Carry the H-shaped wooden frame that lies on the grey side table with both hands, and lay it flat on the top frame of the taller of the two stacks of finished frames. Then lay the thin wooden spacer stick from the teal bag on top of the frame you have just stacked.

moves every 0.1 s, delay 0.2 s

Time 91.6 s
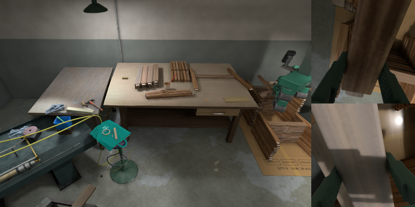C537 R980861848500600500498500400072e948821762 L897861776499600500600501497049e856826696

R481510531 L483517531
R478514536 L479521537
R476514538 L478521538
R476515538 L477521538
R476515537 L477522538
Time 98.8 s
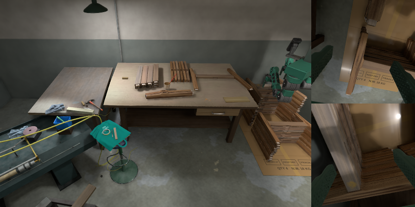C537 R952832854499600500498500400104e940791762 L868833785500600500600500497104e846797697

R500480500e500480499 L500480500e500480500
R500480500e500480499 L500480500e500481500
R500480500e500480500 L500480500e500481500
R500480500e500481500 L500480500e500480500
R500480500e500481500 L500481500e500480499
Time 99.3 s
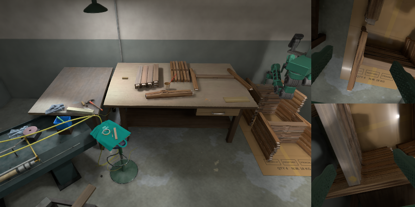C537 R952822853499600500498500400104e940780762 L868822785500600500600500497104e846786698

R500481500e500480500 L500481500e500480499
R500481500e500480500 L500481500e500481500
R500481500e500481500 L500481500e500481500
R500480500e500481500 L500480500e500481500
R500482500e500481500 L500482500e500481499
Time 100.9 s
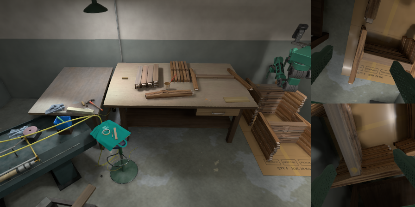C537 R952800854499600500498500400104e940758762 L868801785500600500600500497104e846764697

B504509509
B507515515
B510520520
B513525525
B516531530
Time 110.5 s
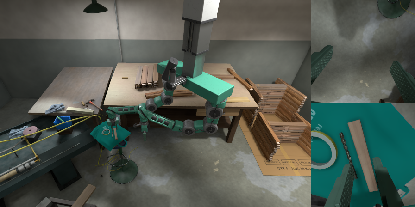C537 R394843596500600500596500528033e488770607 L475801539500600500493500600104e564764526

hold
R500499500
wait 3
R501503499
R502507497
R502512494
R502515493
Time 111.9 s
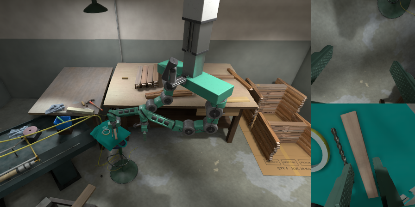C537 R395850594500600500596500528033e488771606 L475801539500600500493500600104e564764526

R500505500
hold
hold
R500500500500500500467
hold
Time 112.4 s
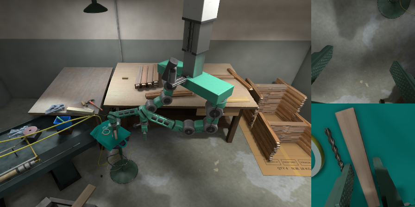C537 R395855593500600500596500528033e487772606 L475801539500600500493500600104e564764526

hold
hold
hold
hold
hold
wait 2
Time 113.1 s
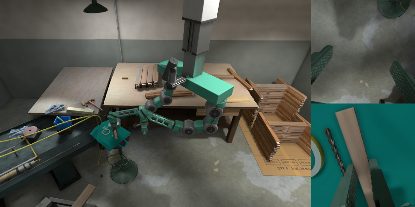C537 R395855593500600500596500528021e487772606 L475801539500600500493500600104e564764526

hold
hold
hold
R500494500
R500487500
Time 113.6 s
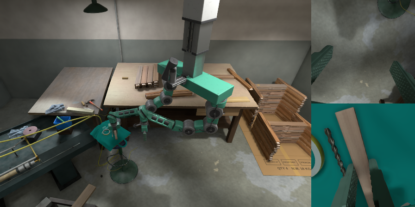C537 R395855593500600500596500528020e487772606 L475801539500600500493500600104e564764526

R500474501500499500500
R500463501e503491501 Le500501500
R501454502500498499500
R502450502500498499500
R503448503500497499500
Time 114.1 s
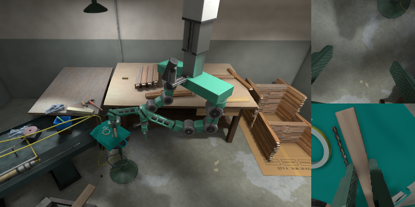C537 R396845593500600500596501529020e489771606 L475801539500600500493500600104e564764526

R503447503501497499500
R503446503501496499500
R504447503500495499500
R505451505500494500500
R506457506500493500500
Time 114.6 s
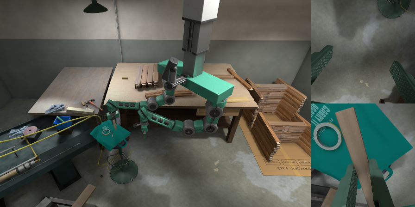C537 R397818595500600500594500534020e490764607 L475801539500600500493500600104e564764526

R506470506500494499500
R504482504500495499500
R503492502
hold
hold
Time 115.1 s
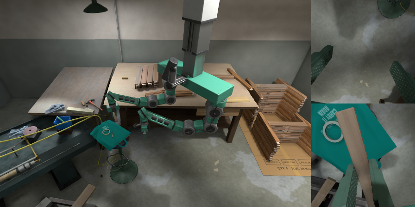C537 R400799597500600500590500543020e491758607 L475801539500600500493500600104e564764526

hold
hold
B497501499
B491503496
B484506493
B478508490
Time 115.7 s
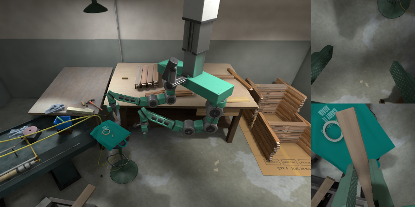C537 R400798598500600500590500544020e491758608 L475801539500600500494500600104e565764526

B472510487
B467512485
R500500501 B461515482
B456517480
B452519478
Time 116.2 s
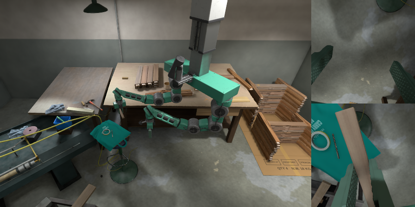C537 R416798610500600500592500540020e505758615 L488801548500600500498500600104e575764531

B447521476
B443522474
B439523472
B436525470
B434526469
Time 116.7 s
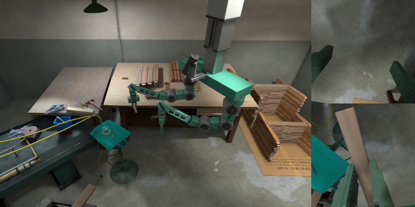C537 R448799632500600500595500532020e536758628 L515801564500600500507500600104e599764538

B433526469
B431527468
B430528468
B431528468
B431527468
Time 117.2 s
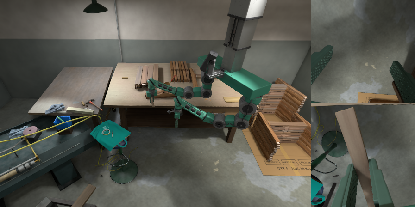C537 R494798656500600500598500520020e580758642 L552801581500600500518500598104e632764545

B432527468
B433526469
B434526470
B437525471
B440523472
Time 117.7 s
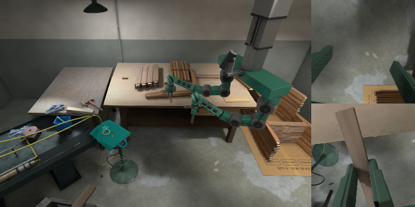C537 R537799673500600500599500510020e626758651 L587801592500600500528500596104e667764549

B444521474
B448520476
B453518479
B457516481
R498499500 B462515483
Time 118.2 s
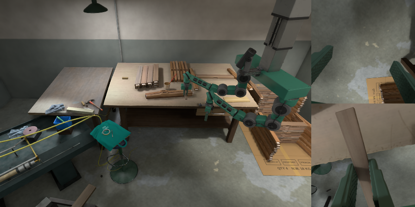C537 R584799686500600500600500499020e666758654 L625801600500600500539500592104e696764549

B468512485
B473510487
B480507490
B486505493
B492503497
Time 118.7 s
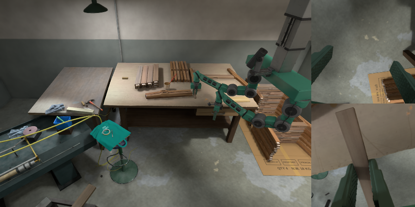C537 R608799690500600500600500494020e691758654 L644801602500600500544500590104e714764547

B497500498
B498494493
B496486485
B492477476
B489469468
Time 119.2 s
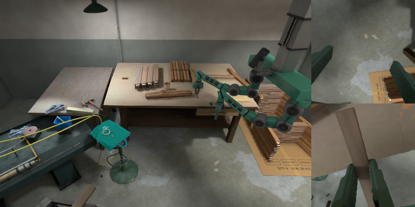C537 R613799693500600500600500491020e696758655 L647801605500600500546500589104e718764547

B486462460
B483456453
B481450446
B479445440
B477441436
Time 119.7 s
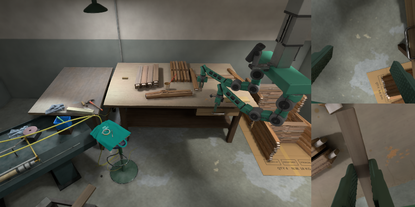C537 R635799730500600500597500478020e710758677 L656801637500600500558500582104e718764568

B475437432
B474434429
B473433427
B473433427
B473434428
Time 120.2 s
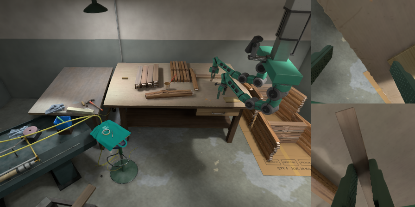C537 R678799779500600500590500457020e743758714 L679801684500600500574500567104e725764606

B474434428
B475436431
B476439434
B478443439
B480448444
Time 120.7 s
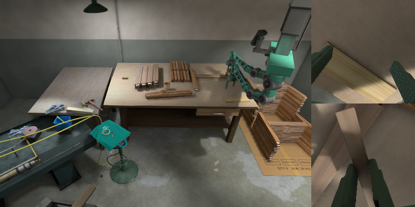C537 R744798825500600500576500435020e788758745 L719801733500600500589500545104e743764645

B483454450
B485460457
B488468465
B491475473
B494483481
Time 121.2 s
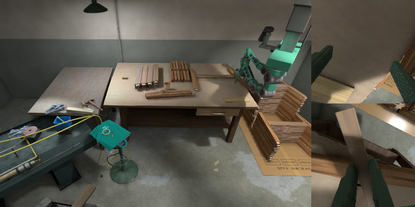C537 R799798847500600500561500421020e827758759 L757801762500600500596500527104e763764671

B497491490
hold
hold
hold
hold
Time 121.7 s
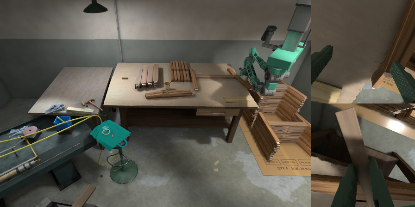C537 R816799851500600500557500418020e839758762 L769801768500600500598500521104e770764678

hold
R505501499500498500500
R512502497500494500500
R523504495500490500500
R532508493500486500500
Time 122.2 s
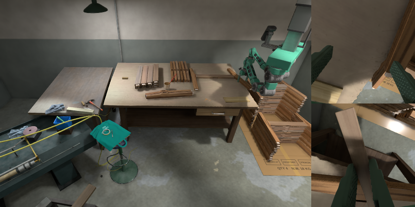C537 R817799850500600500558500419020e839758762 L769801768500600500598500521104e769764677

R537513493500483500500
R539519492500482500500
R540526492500482500500
R539532491500482500500
R538537492500483500500
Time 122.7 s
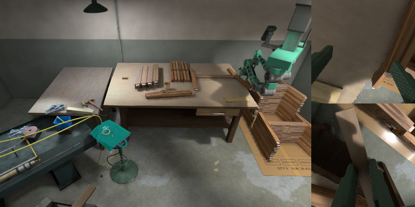C537 R835805847500600500578500438020e845760755 L769801768500600500598500521104e769764678

R535540493500485499500
R533544494500486499500
R530545494500486500500
R528546494501487500500
R527547494501488500500
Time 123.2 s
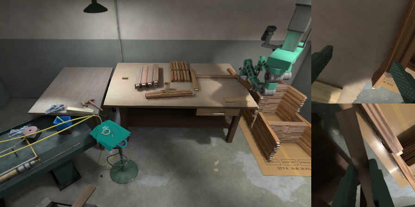C537 R853826843500600499593500463020e849766749 L769801768500600500598500521104e769764678

R524548495501489500500
R523549496500489500500
R523550496500490499500e505506504
R521549496501491499500
R520550496501491500500
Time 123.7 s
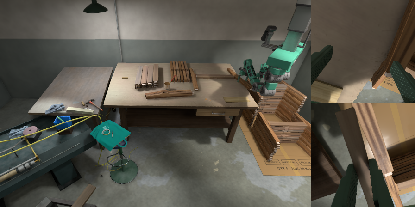C537 R867851840500600499599500484020e852772748 L769801768500600500598500521104e769764677

R517548496501492500500
R513544498501494500500
R508540499
R504533500
R501526500
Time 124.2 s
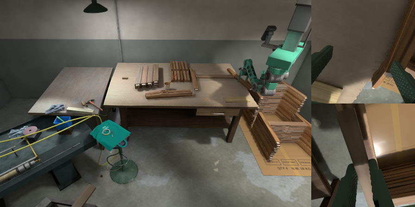C537 R876876838500600500600500497020e855776752 L769801768500600500598500521104e769764677

R500518501
R499514500500499500500
R500508500
R500505500
hold
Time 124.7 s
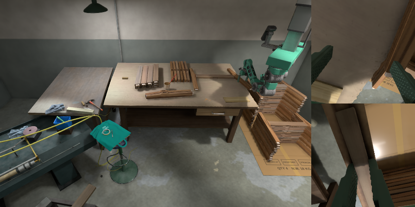C537 R876887838500600500600500498020e857777758 L769801768500600500598500521104e769764677

hold
R499503499500500500515
hold
hold
hold
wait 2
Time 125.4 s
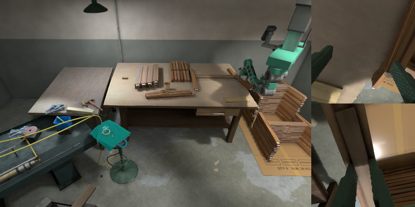C537 R876888838500600500600500498023e857777759 L769801768500600500598500521104e769764677

R502502498
R502498498500500500500
R501492498
R500481502
R500471506501500499540
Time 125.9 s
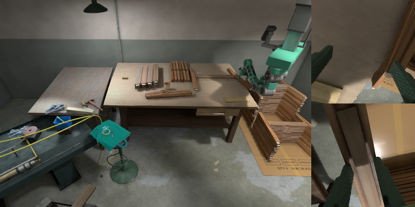C537 R876888838500600500600500498036e857777758 L769801768500600500598500521104e769764677

R500464512500500499540
R500461517500500500540
R501458525500500500540
R501456529500500500540
R500459528499501500540
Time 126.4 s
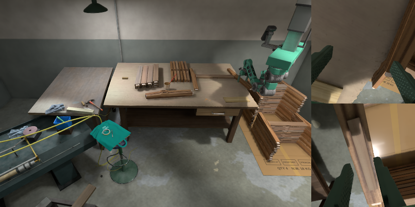C537 R876873842501600501600499498036e856775756 L769801768500600500598500521104e769764677

R500463525499500500540
R500473518500500500540
R500482512500500500536e502489510
R500492505
R500497502
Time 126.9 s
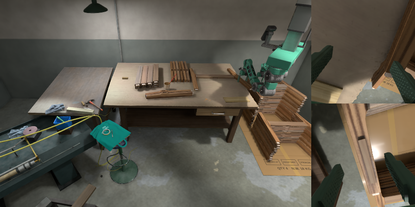C537 R876853855501600501600499498077e857768764 L769801768500600500598500521104e769764677

hold
hold
hold
hold
hold
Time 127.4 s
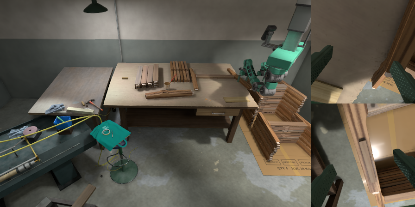C537 R876851856501600500600499498104e857767766 L769801768500600500598500521104e769764677

R499500500
hold
hold
R500500501
hold
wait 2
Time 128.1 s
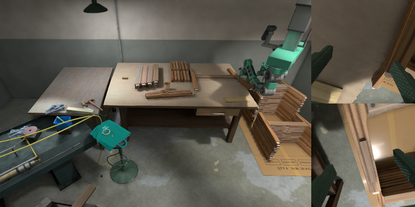C537 R876851857501600500600499498104e857767766 L769801768500600500598500521104e769764677

hold
hold
hold
hold
hold
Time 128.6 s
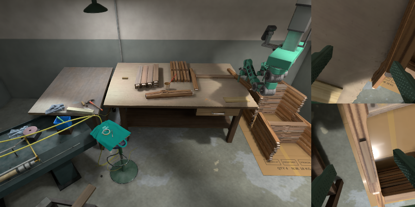C537 R876851857501600500600499498104e857766766 L769801768500600500598500521104e769764677

hold
hold
hold
hold
hold
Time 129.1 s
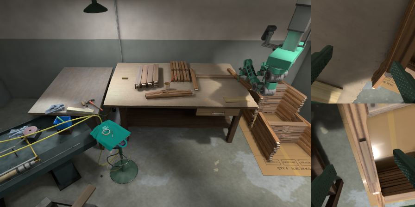C537 R876851857501600500600499498104e857766766 L769801768500600500598500521104e769764677

done
